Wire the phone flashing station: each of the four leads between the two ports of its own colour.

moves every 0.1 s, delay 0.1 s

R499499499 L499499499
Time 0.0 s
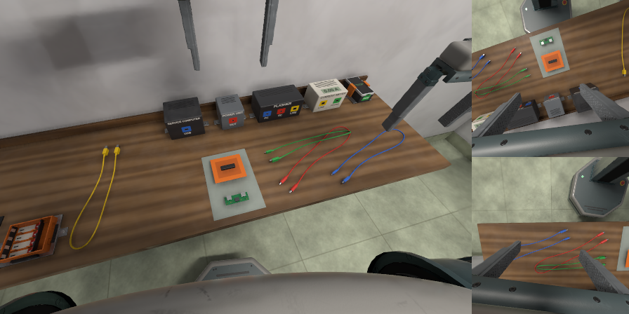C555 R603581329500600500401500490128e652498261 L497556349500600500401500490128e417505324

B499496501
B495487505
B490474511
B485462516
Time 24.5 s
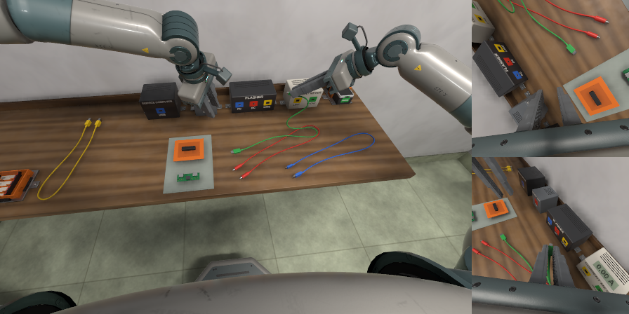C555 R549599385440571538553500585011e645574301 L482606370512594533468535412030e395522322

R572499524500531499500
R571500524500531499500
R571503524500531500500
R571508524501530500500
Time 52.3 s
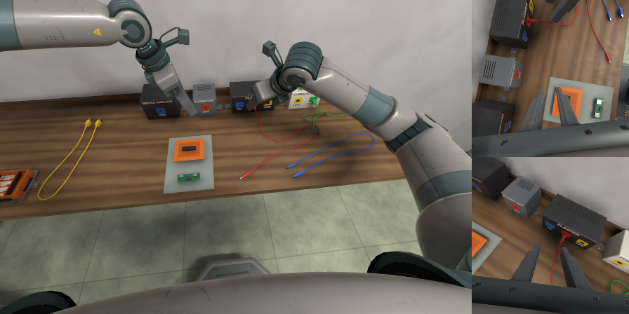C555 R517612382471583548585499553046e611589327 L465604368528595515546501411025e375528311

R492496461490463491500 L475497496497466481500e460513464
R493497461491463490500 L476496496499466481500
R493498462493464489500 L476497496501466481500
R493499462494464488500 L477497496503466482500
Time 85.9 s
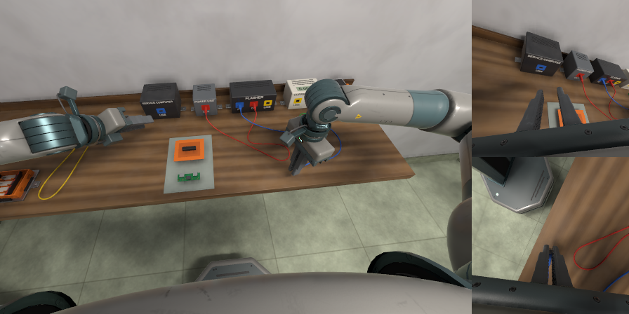C555 R545630330501600497461503592007e630570321 L428613364527561574586450510030e340556267

R457438517490519497500
R451442518488522497500e445458539
R444450521486525498500e444459535
R438459524485528499500
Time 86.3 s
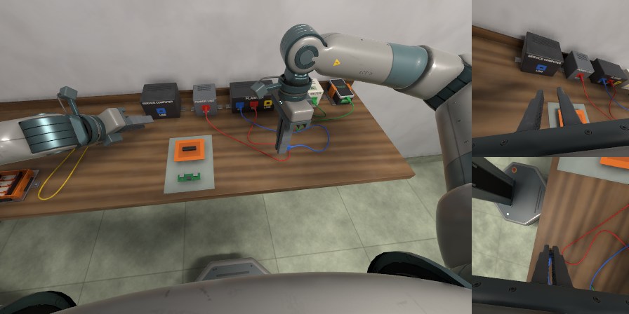C555 R530610336502599484483516597007e615558334 L428613364527561574586450510030e341556266

R432470527484530500500
R429478528483532502500
R427487529483532504500
R427493529484533506500
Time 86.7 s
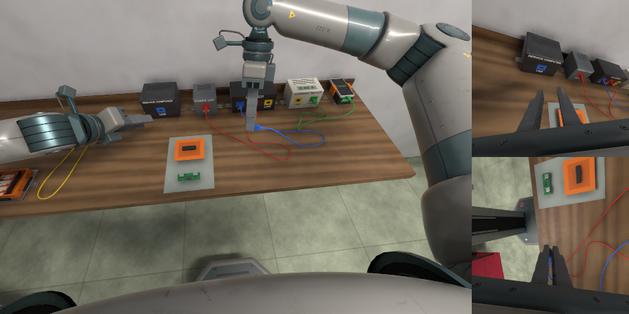C555 R507599345494593465518536592007e594549344 L428612364527561574586450510030e341555266

R427497529485533508500
R427499530485533509500
R427500530486533511500
R427501530487534512500
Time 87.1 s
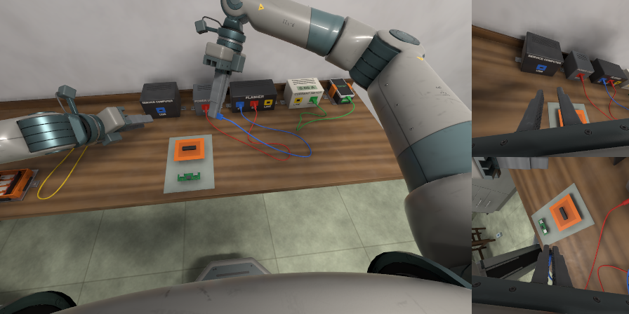C555 R481597355471584454546555570007e578554347 L428612363527561574586450510030e341555266

R427502530488534513500
R427503530490534515500
R430507529491533516500
R435514527493532516500
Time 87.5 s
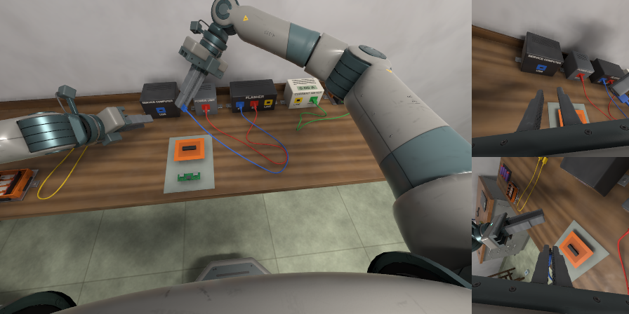C555 R455598365442571460559571539007e567561348 L428612363527561574586450510030e341555266

R446520523495528514500
R457526518497523512500
R467532514498519510500
R473536511499516509500
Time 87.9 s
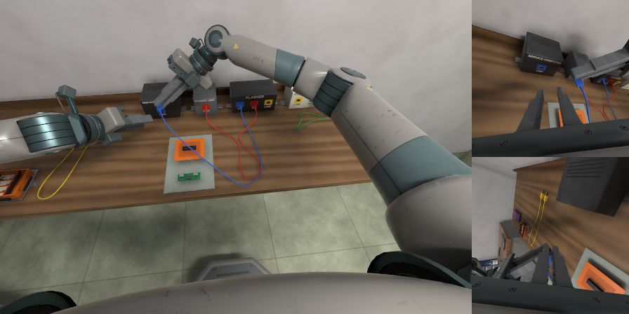C555 R435606374421557478555582513007e563575346 L428612363527561574586450510030e341555266

R479535508500513508500
R485529506500510506500
R491518503500507504500
hold
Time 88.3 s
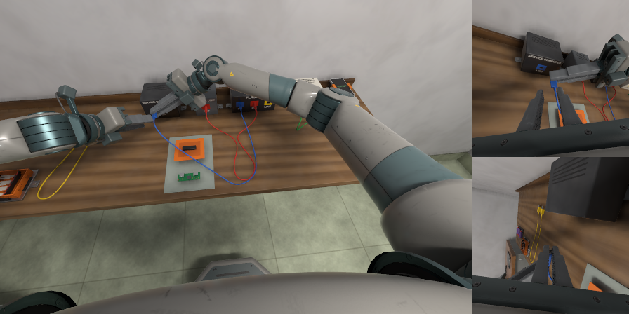C555 R429616376415551488550586506007e562583343 L428612363527561574586450510030e341555266

hold
hold
R502499499
hold
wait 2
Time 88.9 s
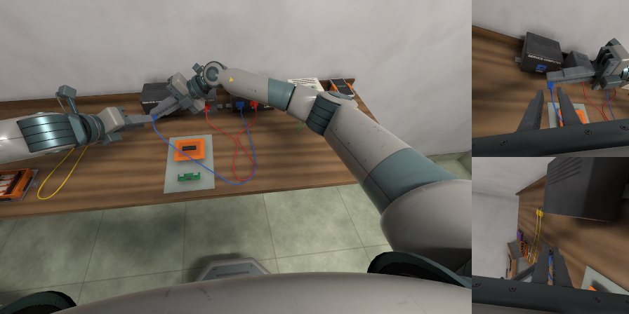C555 R428618377414550490550587505007e562585343 L428612363527561574586450510030e341555266

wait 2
R502498499 L503503505
L506507510
L508512516
R501499499 L509513517499500500500e510503522
L507512515
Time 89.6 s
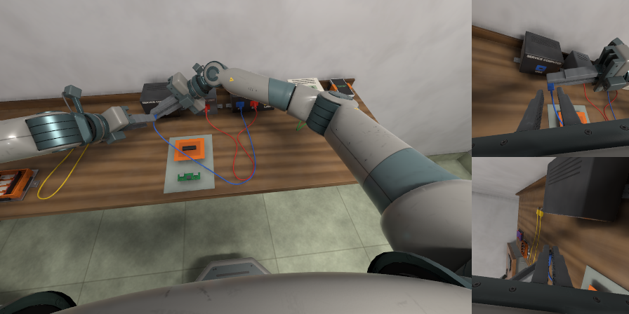C555 R428618377414550490550587505007e562585343 L429614367527561574586450510030e342557270

L506508510
L504505505
L503502503500500501470
hold
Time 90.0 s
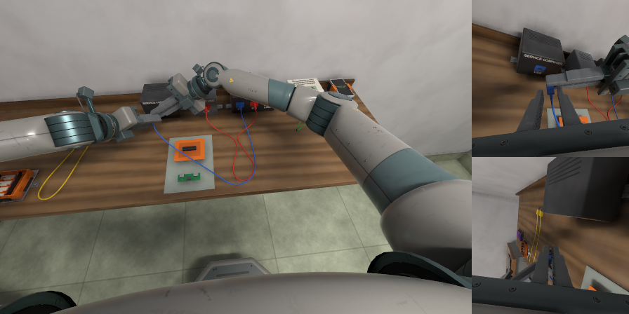C555 R428618377414550490550587505007e562586342 L431619371527562574586450511030e345558274

L501499500
hold
R501498498500500500513
hold
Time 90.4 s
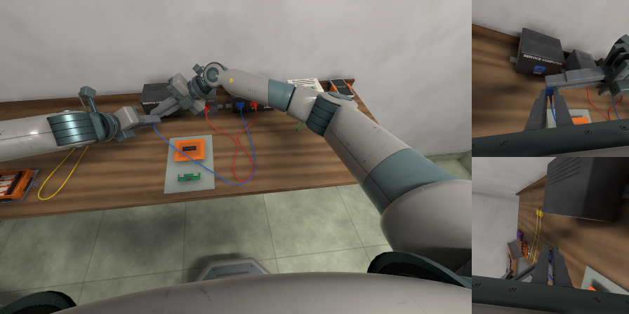C555 R428618377414550490549587505007e562586342 L431619371527562574586450510015e345558275

hold
hold
R502498500
R508495501
R515491502501500500500 L501499500
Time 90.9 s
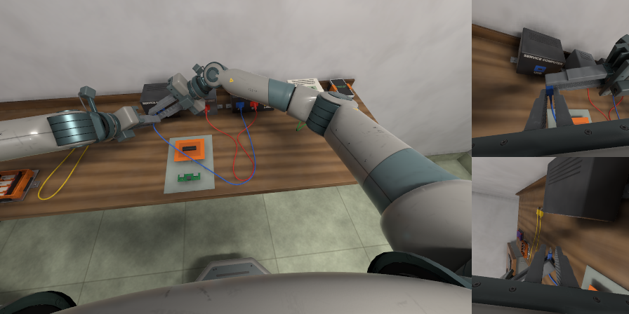C555 R428618377414550490550587505020e562586343 L431619372527562574586450511015e345558275

R524486501 L501502502500500504500
R531482499502501499500 L500506506500500508500
R540479491503504496500 L499511511499500514500
R547477481505508494500 L498514514498500518500
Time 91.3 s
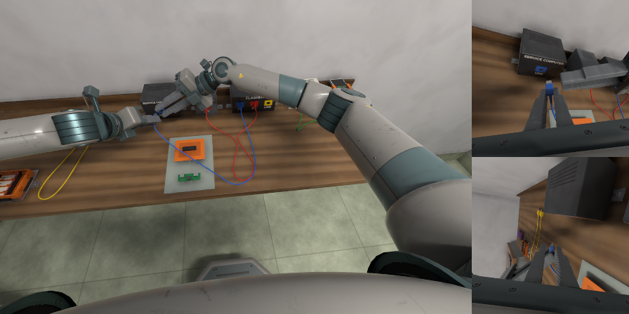C555 R437614377414551492550586506020e569583343 L431621373523564574589455511015e346558277

R551476473507510492500 L498515515498500520500
R552476469509511491500 L497515516498499521500e523495538
R551476467509511491500 L497516516498500521500
R550477468510510491500 L496515516498500521500
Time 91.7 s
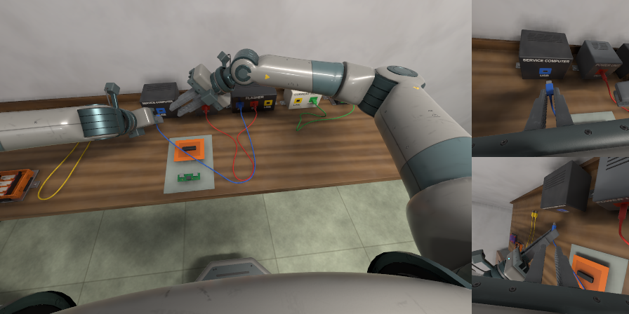C555 R453606369419559507559580507020e588569343 L430626379508569572597477511015e352558288

R544480471509509492500e534472491 L497514514498500518500
R536483477507507493500e526480492 L498511511499500515500
R523489485e513488495 L499506507
R511495493502502498500e505494498
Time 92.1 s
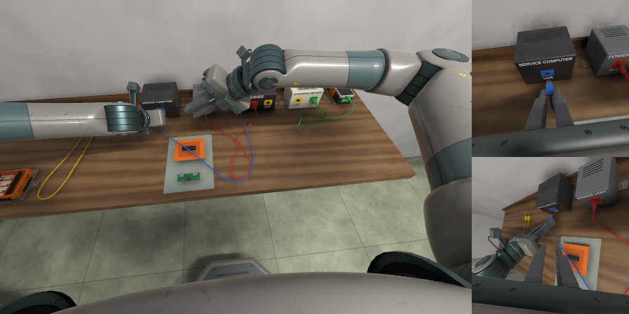C555 R468599360426564521567574508020e601559340 L428631384494571570599498511015e360557299

Re502499499 L500501500
hold
hold
hold
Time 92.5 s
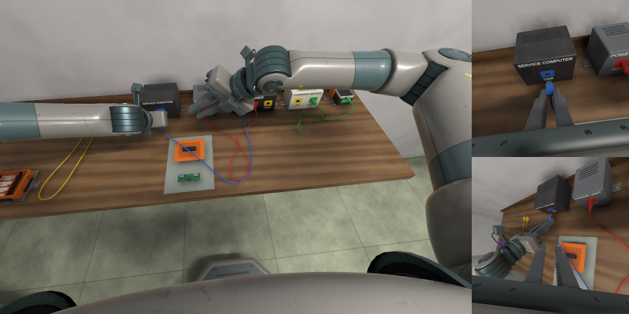C555 R469599359427564523567573508020e604559339 L428633384492571570599499511015e362558300

L500499503500499500500
L499498508499499500500
L499498510
L499498509
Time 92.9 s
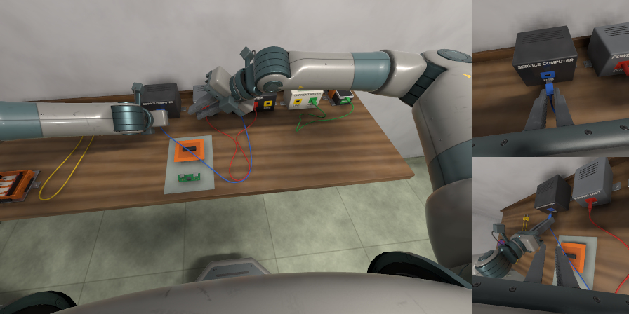C555 R469600359427564523567573508020e603559339 L428633386492571570599499512015e362558301

L500499506
L500499504
L500499504
L500498504
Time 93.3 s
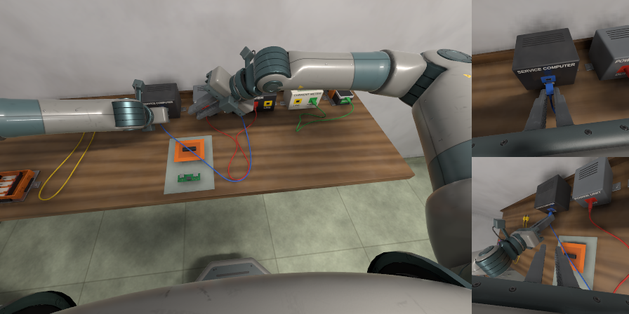C555 R469600359427564523567573508020e603559339 L428633388492571570599500512015e363557302

L500498505
L499499505
L499499507
L499499509
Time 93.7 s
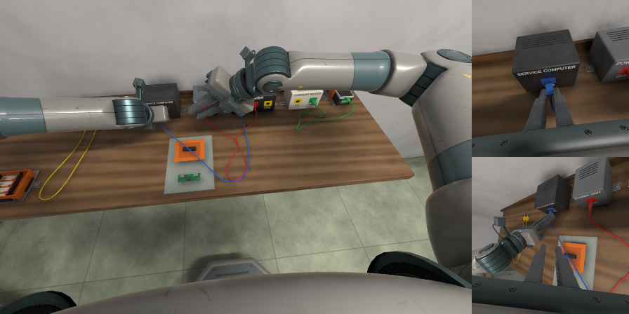C555 R469599359427564523567573508020e603559340 L428633390492572569599499512015e363557303

L499499510
L498499512
L498499513
L498499515
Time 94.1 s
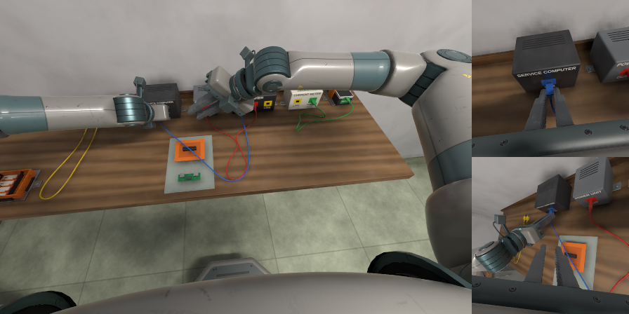C555 R469599360427564523567573508020e603559340 L427633391492572569599500512015e364557304

L498500515
L498500513
L499499504e502499502
L500499499
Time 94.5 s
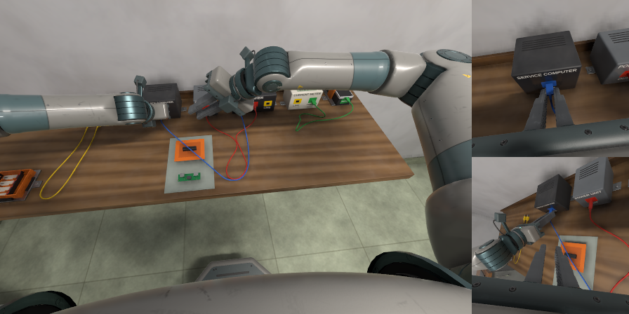C555 R469599360427564523567573508020e603559341 L427633392492572569599500512015e364557305

L500499498
L501499498
R501498497 L501499498
hold
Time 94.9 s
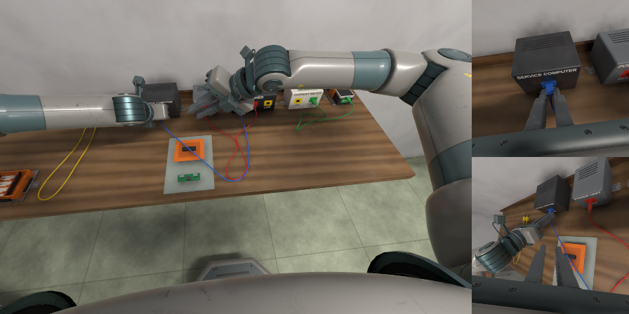C555 R469599359427565523567573508020e603558339 L427632391492572569599500512015e364556303

hold
hold
L501499498500500500512
hold
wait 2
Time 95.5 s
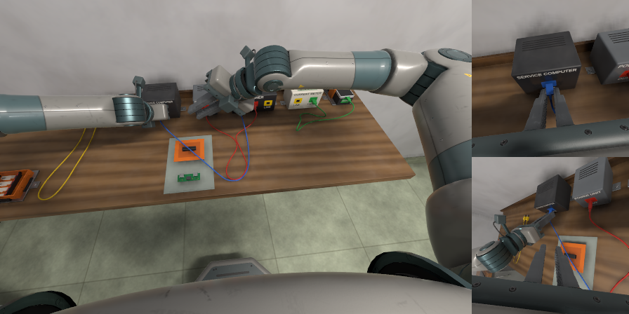C555 R469599359427564523567573508020e603558339 L427632391492571570599500512015e364556303

hold
hold
R508501501501501498508 L500496497
R522505505504504496500 L501490493
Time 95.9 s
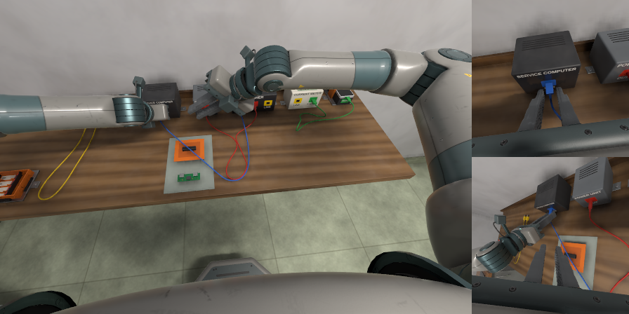C555 R470599359427565523568573508020e604558339 L427632391492572569599499512027e363556303

R541510510508507494500 L501482488
R557514514511510492500e537504481 L501475483
R568516517514511491500e541503476 L494467483497501500519
R572517518515512490500e544506472 L481458487493502500500e485465481
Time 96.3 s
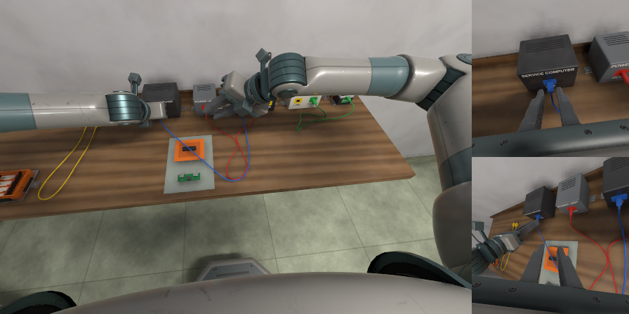C555 R484602363434567535573567509028e611559336 L428626387492572569599499512027e362554301

R573518519516512490500e544510469 L462457494486502499500
R573518519516512490500e542512467 L446463500480503499500
R567517517515510491500e537510468 L435474504476505498500
R558514515513509492500 L429484506473506498500
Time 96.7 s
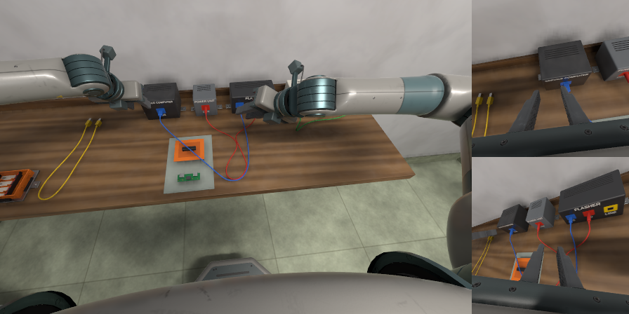C555 R509609370448565556582557510028e626562325 L413613385494582556600501509046e355541294

R542510510510506494500 L427493506472506498500
R523506505 L427500505472506499500
R509502502 L431508505474505499500
L436516504477505500500
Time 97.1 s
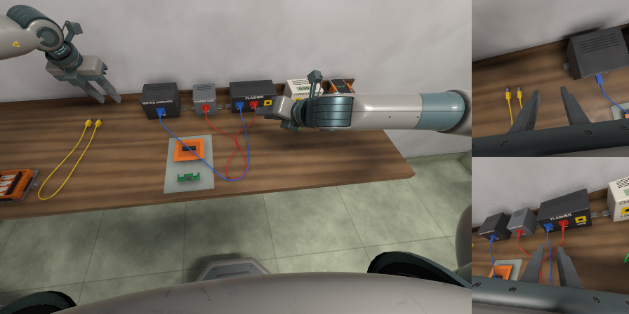C555 R522612374456561566586550510028e635565317 L388611388499596527600501502046e354536291

L444525503481504500500
L454535502486503501500
L464540501490502501500
L472539501494502502500
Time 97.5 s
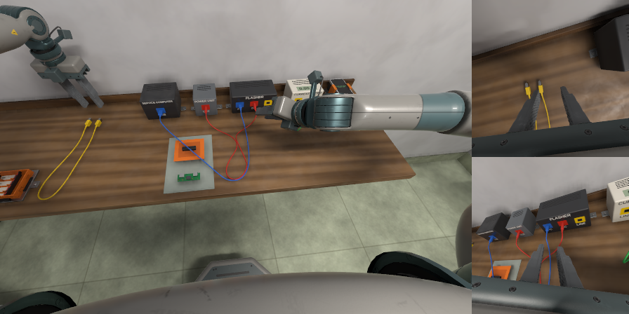C555 R522613374456561566586550510028e636565316 L369620389501600505600499497046e361540300

L480530500496501502500
hold
L496506499
hold
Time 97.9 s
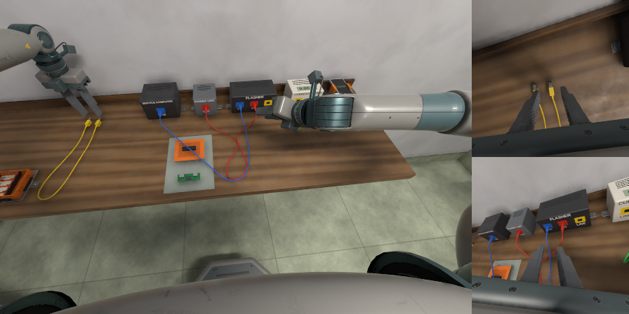C555 R522612374456561566586550510028e636565316 L363630389500600500600500496046e365547305

hold
L501499499
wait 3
R500499499
hold
hold
